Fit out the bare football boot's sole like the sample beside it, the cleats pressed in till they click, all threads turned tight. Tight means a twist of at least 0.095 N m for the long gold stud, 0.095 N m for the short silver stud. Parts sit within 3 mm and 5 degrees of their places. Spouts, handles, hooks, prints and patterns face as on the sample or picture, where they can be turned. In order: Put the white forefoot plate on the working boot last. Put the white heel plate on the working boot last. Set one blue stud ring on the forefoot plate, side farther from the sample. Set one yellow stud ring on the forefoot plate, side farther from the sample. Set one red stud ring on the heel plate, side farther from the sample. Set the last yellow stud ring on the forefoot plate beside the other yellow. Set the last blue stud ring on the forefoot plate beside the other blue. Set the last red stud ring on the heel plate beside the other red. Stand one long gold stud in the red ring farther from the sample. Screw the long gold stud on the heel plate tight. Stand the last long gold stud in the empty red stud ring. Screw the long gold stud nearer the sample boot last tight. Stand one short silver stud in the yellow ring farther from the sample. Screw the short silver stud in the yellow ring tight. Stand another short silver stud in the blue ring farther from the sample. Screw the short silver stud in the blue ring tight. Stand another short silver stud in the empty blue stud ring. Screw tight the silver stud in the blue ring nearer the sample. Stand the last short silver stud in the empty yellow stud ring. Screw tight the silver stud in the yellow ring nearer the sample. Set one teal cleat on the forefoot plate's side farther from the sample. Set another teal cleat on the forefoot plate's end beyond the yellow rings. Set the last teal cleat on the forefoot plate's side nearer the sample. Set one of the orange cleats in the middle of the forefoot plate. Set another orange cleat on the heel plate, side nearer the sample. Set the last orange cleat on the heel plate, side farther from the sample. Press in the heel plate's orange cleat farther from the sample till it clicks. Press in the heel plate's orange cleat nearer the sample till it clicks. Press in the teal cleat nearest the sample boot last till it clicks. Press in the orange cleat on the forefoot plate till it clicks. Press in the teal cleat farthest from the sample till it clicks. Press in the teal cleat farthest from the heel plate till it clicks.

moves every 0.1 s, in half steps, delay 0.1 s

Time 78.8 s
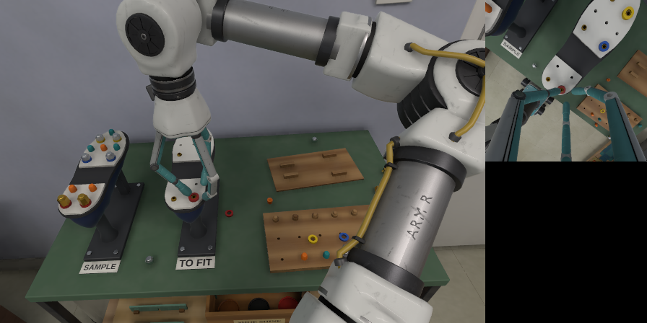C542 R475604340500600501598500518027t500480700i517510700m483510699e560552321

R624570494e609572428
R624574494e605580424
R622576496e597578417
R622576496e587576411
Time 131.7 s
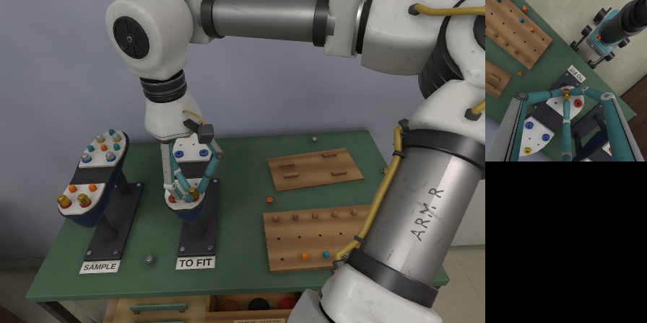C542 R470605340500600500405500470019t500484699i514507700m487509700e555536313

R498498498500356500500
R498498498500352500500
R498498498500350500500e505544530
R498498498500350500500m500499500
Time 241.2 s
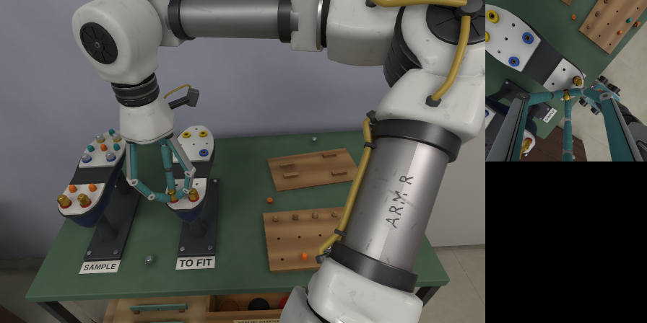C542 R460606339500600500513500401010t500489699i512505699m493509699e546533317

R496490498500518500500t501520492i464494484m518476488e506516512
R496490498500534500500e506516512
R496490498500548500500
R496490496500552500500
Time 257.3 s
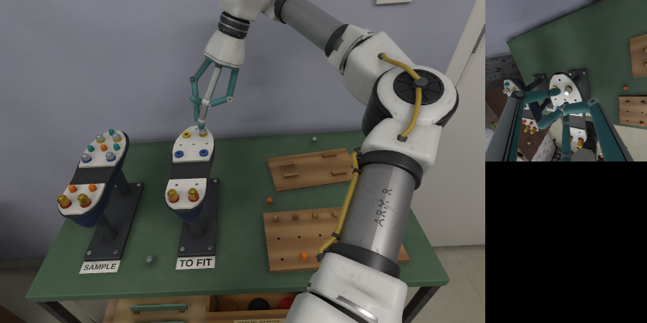C542 R472601390461591485572520434032t500481699i475485665m484510699e552562332

R488488494519472483500t500499501i528516517m498501501
R486494494521466479500
R484500493521462477500
R486506496521460477500
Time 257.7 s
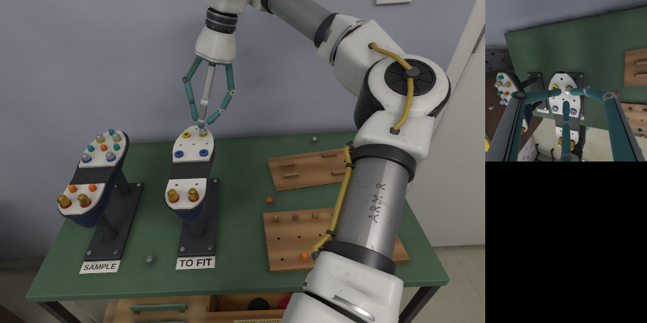C542 R471600390472595489583519448023t500482700i515509699m484509699e548559333

R488508496519460477500
R490508496517460477500
R490508494517460475500
R490508494515462475500
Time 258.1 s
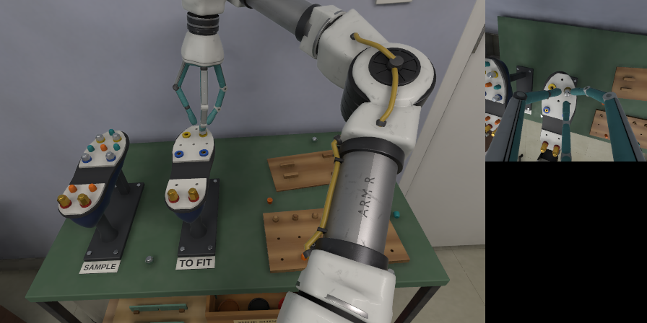C542 R470602389486599495594512469023t500482700i515509699m484509699e543555334

R492508496513464476500e470480505
R494514496509472482500
R496520498504482488500
R496518496
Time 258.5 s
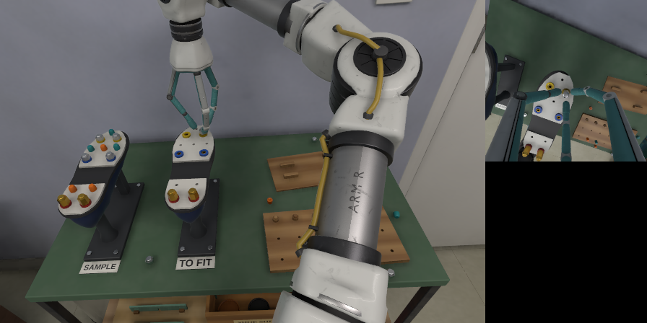C542 R470604389499600500599501488023t500482700i515509699m484509699e538552334

R498512498
hold
hold
hold
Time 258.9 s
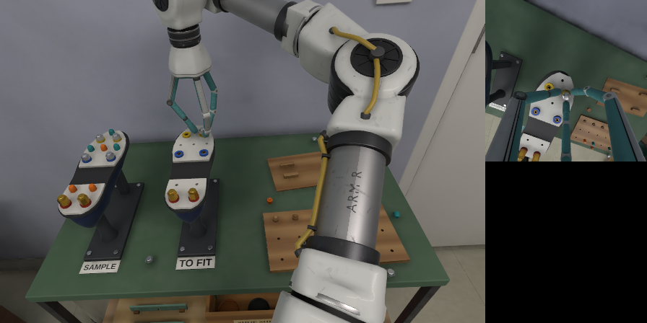C542 R470606389500600500600500490023t500482700i515509699m484509699e538552334

R498498498500502500500t500506500i496498500m504497500
R498496500500506500500
R498496500500508500500t500506500i496498500m504497500
R498498500500514500500t500501499i496498500m505498500
R498498498500538500500t500501499i496498500m501500499
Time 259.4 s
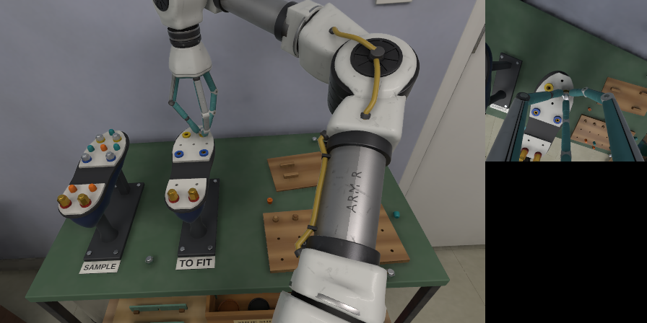C542 R470606390500600500599500488015t500487700i512507699m487507700e538552334

R498498498502568500500t500502499i500499500m502499499
R498498498502600500500t500511497i491495496m511493495
R498498498500620500500t500517494i483490492m520488492e496486492
R498498498500632500500t500516494i481489491m521487491
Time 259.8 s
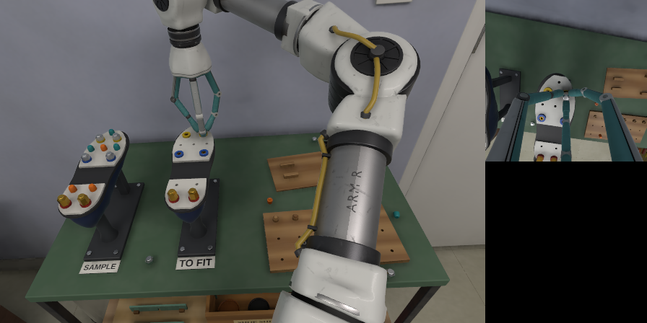C542 R470606390500600500591500459012t500488699i510506699m488507699e538552334

R498496498500638500500
R498496498500640500500t500517494i479488490m523486490
R498496498500640500500t500519492i476486488m525484488
R498496498500638500500t500521492i473485487m528482487e492480492
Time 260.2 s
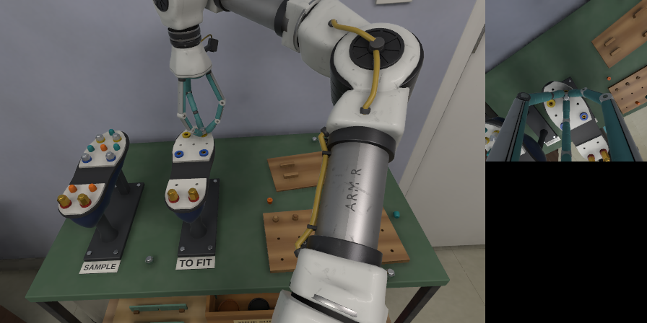C542 R470606390500600500540500408010t500490699i510506699m489507699e537548332

R498496498500638500500
R498496498500638498500
R496498498500640498500m527482486
R496498498500640500500
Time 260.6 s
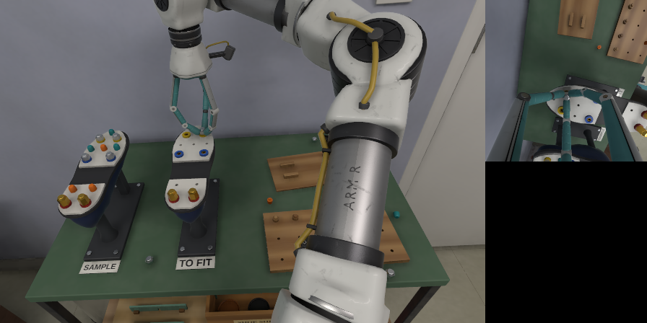C542 R470606390500600500475500403010t500490699i510506699m490507699e537545331

R496496498500640500500e488480492
R496496500500640500500
R496496500500638500500
R496496500500630500500
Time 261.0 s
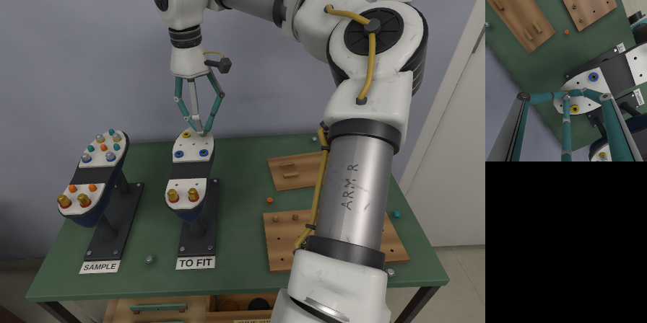C542 R470606389500600499410500456010t500490699i510505699m490507699e535541329

R498496500502616500500
R498498500500582500500i471487486m525482487
hold
R498496502500518500500
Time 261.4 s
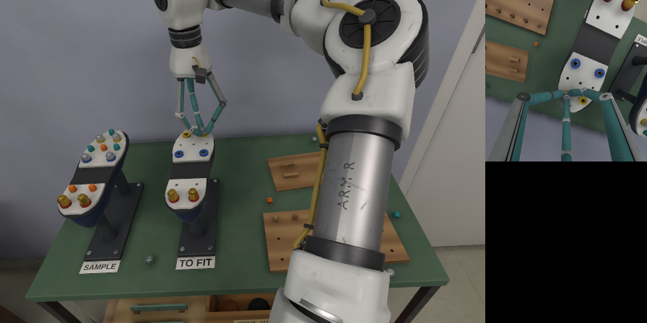C542 R470606389500600499402500519010t500489699i510505699m490506699e534538327

hold
hold
hold
R498498498500500500500
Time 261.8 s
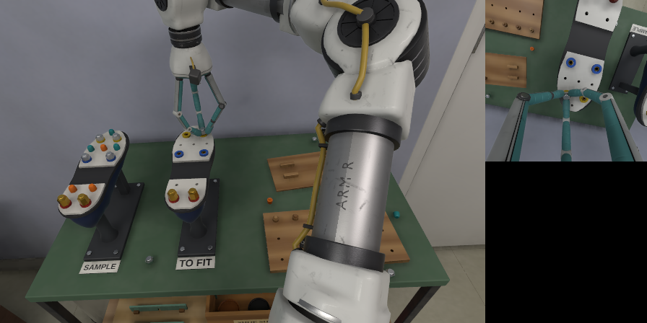C542 R470606389500600499404500527010t500489699i510505699m490506699e534538327

hold
hold
hold
R498498498500500500500
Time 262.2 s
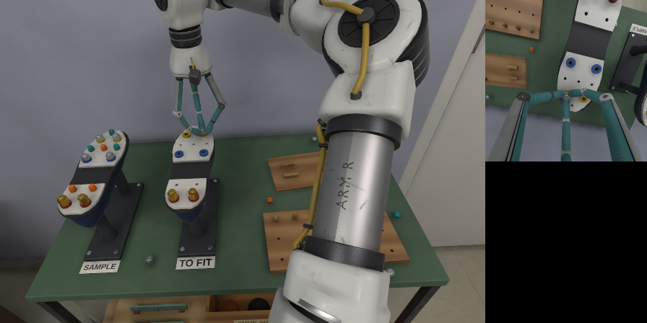C542 R470607389500600499404500528010t500490699i510506699m490506699e534538327

hold
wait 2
R498498500502496500500t500515495i480490491m519488492
R498496502502492498500t500504499i494497498m506496498
R498496502502490498500t500499500i501500500m499500500
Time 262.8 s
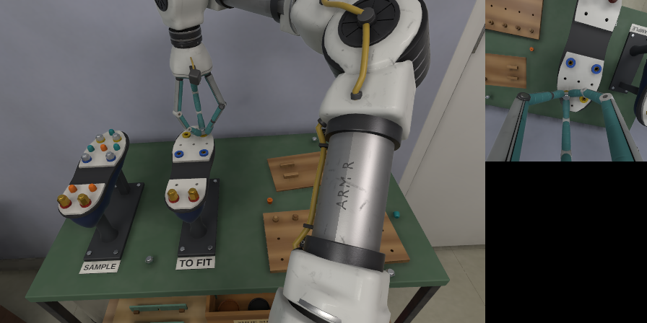C542 R470607389500600499404500528010t500489699i510506699m490506699e534538327

R498498502500490498500t500499500i501501500m499501500
R498498500500490500500t500499500i501501500m498501500
R498498500500484500500t500498500m498501500
R498498500502458500500t500495500i503503500m496502500
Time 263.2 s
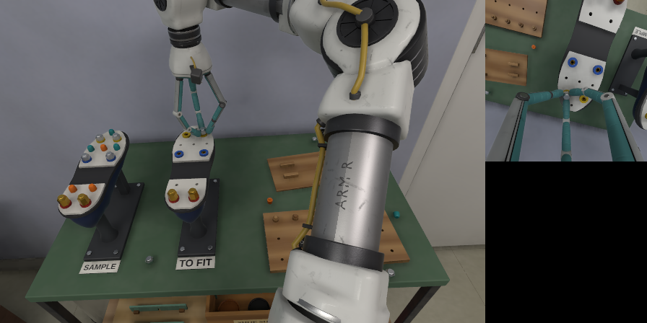C542 R470606389500600499403500523015t500487700i513507700m488507699e534538327

R498498498500426500500
R498498498500392500500
R498498496500370500500t500499500
R498498498500358500500e507528516
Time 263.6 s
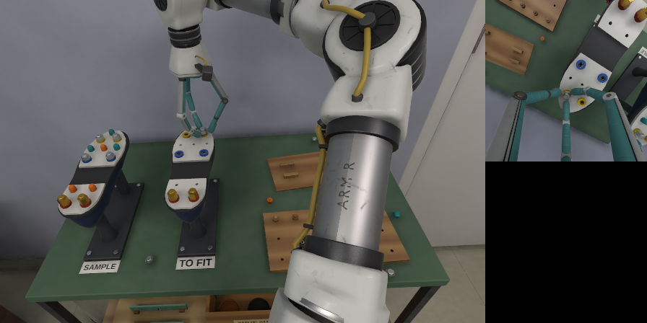C542 R470606390500600500400500490024t500482700i516510700m484509700e535540328

R498498498500354500500
R498496498500352500500
R498498498500350500500
R498498498500350500500
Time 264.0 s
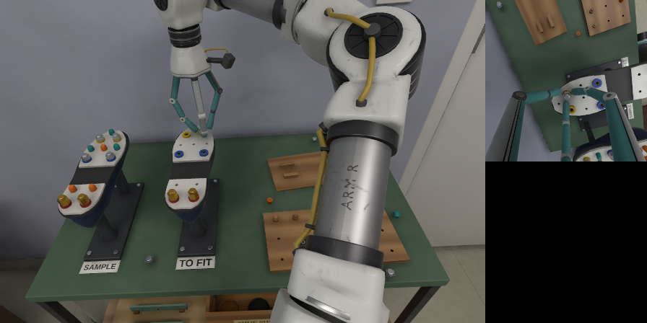C542 R470606390500600500437500423024t500482700i516510700m484509700e536544330

R498498496500350500500e506522510
R498498496502350500500
R498498496502350500500
R498496498500350500500
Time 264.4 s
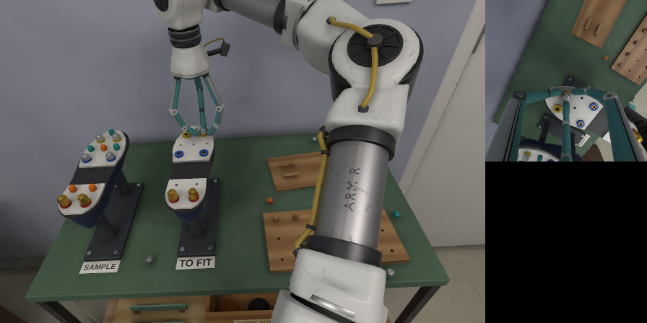C542 R470607390500600500514500401024t500482700i516510700m484509700e537548332

R498498498500352500500
R498498498500352500500
R498498498500350500500e502524512
R498498498500350500500
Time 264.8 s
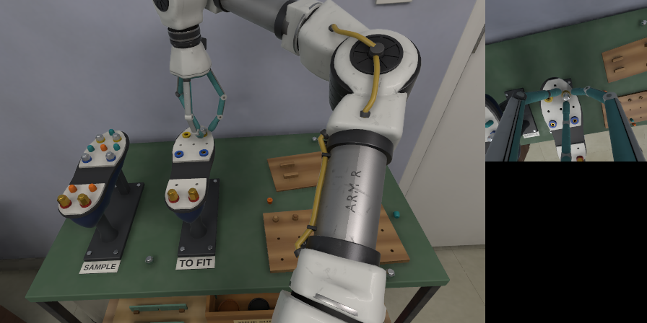C542 R470606390500600500582500442024t500482700i516510700m484509700e538551334

R498496498500350500500
R498498498500350500500
R498498498500350500500e500518508
R498498498500350500500
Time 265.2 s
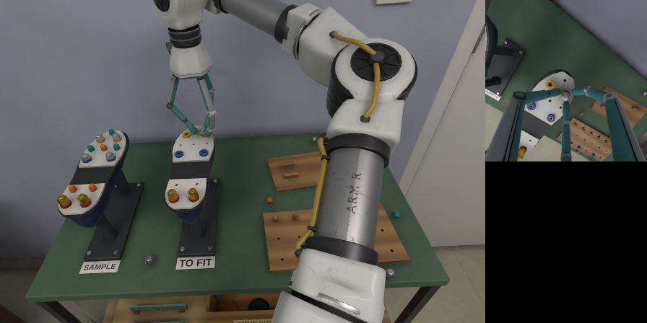C542 R470606390500600500598500521024t500482700i516510700m484509700e538555335

R498498498500350500500
R496498498500350500500
R498500498500352500500
R498498498500360500500
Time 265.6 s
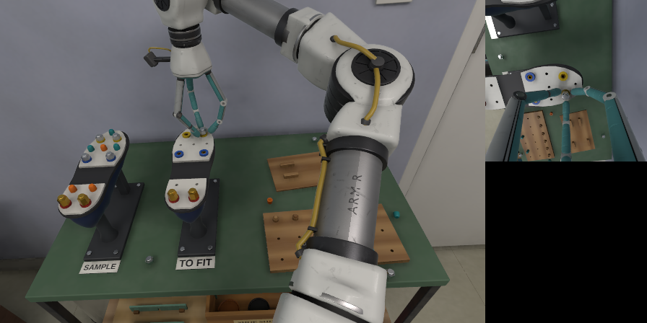C542 R470606390500600500551500586024t500482700i516510700m484509700e538557336

R498496496500374500500e500510504
R498496498500412500500
hold
hold
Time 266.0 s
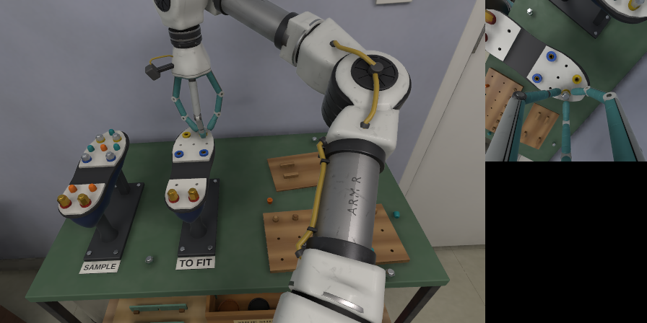C542 R470607390500600500483500599024t500482700i516510700m484509700e538559337

hold
hold
hold
R496498496500502500500t500505500i496497500m504497500
R496498496500506500500
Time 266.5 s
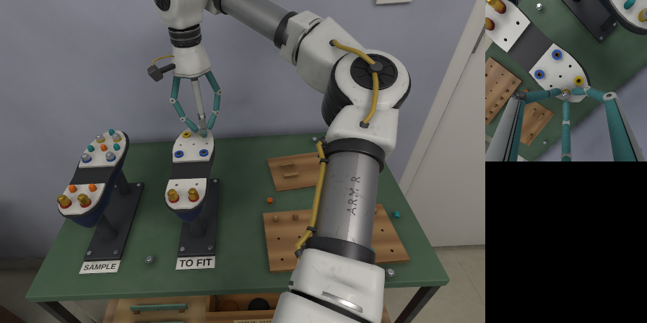C542 R470606390500600500476500597024t500482700i516510700m484509700e538559337

R496498496500508500500t500505500i496497500m504497500
R496498498500514500500t500501500i495497500m505498500
R498498498500540500500m505498500
R498498498500574500500t500503499i498499499m502499499
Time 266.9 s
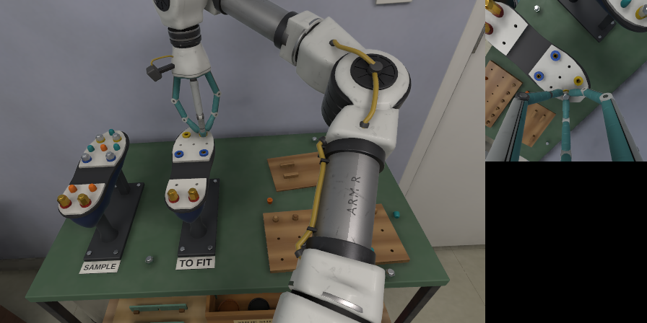C542 R470606389500600499481501598014t500486700i511506700m489506700e538558337

R498498498500608500500t500511496i489494495m511493495
R498498498502630500500t500519493i479488490m521487490
R496498498502642500500t500523491i473484486m527484486
R496498498500648500500e500486494
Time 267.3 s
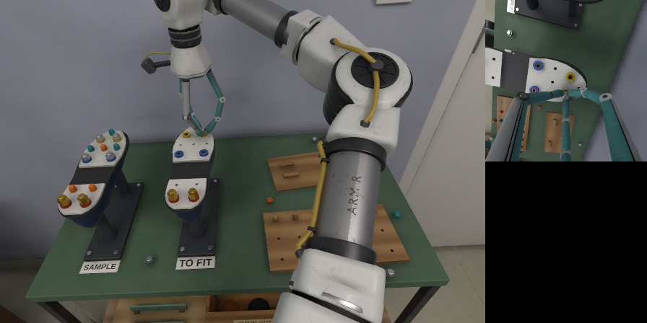C542 R470607389500600500537500593010t500488699i509505699m490505699e538558337

R496498498500650500500i475485487m527485486
R496496498500650500500
R496496498500650500500
R498498498500650500500
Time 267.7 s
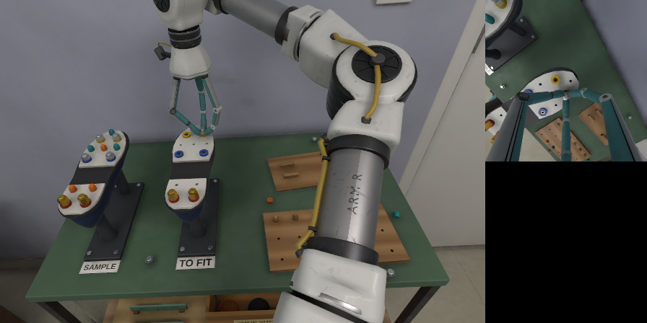C542 R470607389500600500593500537010t500489699i509506699m490506699e538555336

R496498498500650500500e498482492
R496496498500650500500
R496496498500650498500
R496498498500650500500
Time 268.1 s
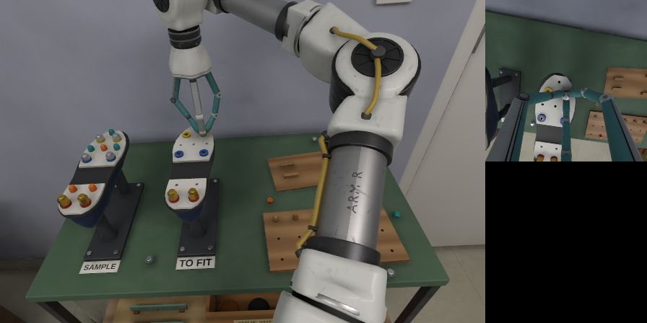C542 R470607389500600500590500457010t500489698i509506699m490506699e538552334

R496498498500650500500t500520492i474483487m527483486
R498498498500650500500e496486494
R498496498500648500500
R496496498500648498500
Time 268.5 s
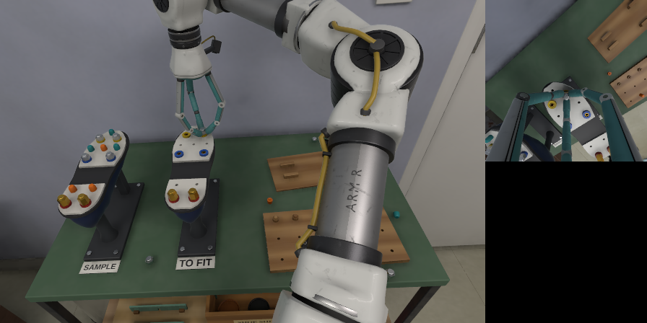C542 R470607389500600500530500404010t500489698i510506699m491507699e537549333

R496498498500650500500e492480492
R496498498500650500500
R498498498500650500500
R498498498500650500500
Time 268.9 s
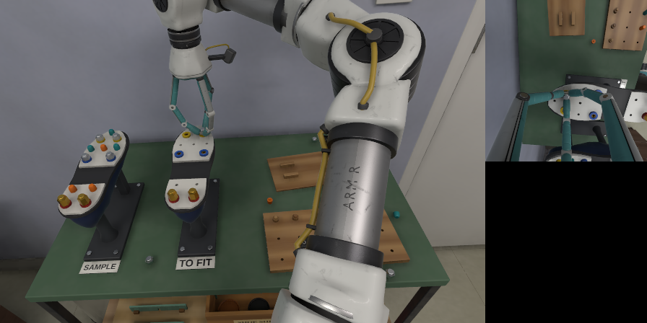C542 R470607389500600500450500413010t500489698i510506699m491506699e536545331

R496498500500650498500e490480490
R496498498500648498500
R496498498500640500500i472485487m525482487
R498498498500626500500
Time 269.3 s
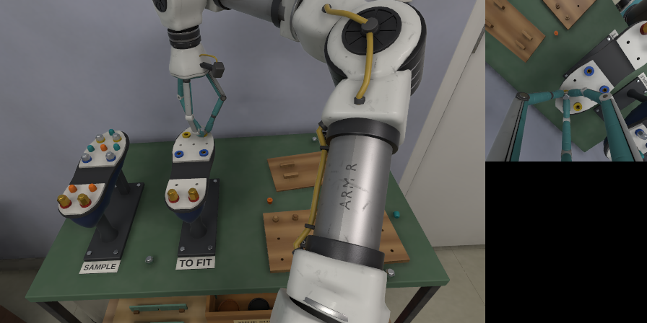C542 R470607389500600499403500477010t500488699i510505699m491506699e535542329

R498496500500588500500
R498498500500550500500
hold
hold
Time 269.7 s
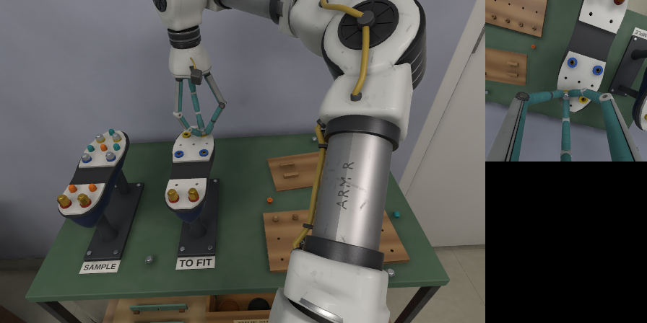C542 R470607389500600499403500524010t500488699i509506699m490505699e534539328

hold
hold
R498496500500496500500t500510496i486492494m514492494
R498498500500492500500t500501500i500500501m500500501
R498498498500490500500t500499500i501500500m499500500
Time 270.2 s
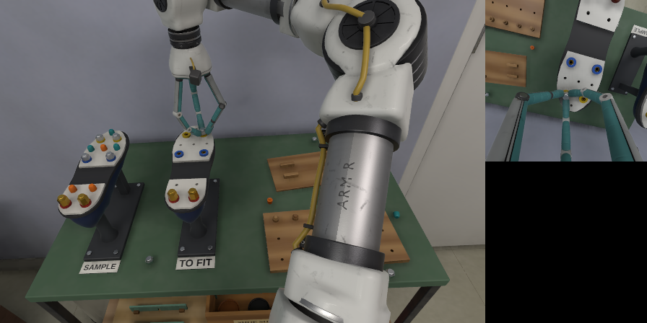C542 R470607389500600499403500525010t500488699i510506699m490505699e534539327

R498498498502490500500t500499500i501501500m499501500
R498498498502490500500t500499499i501501499m498501499
R498498498500484500500t500498500i502501500e498502502
R498498498500458500500t500497500i502502500m497502500
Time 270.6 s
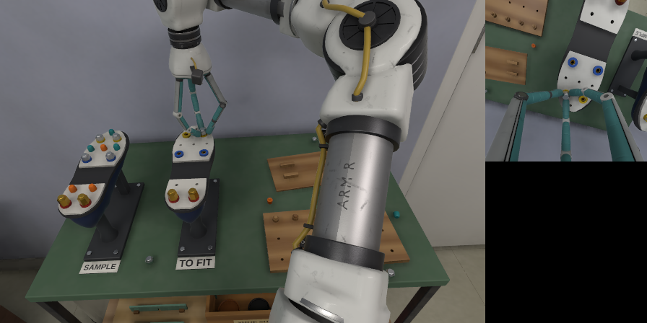C542 R470607389500600500402500520015t500485699i512507699m488506699e535539327

R498498498500426500500i503502500m497502500
R498498498500392500500
R498498498500370500500
R500498498500358498500i501500500
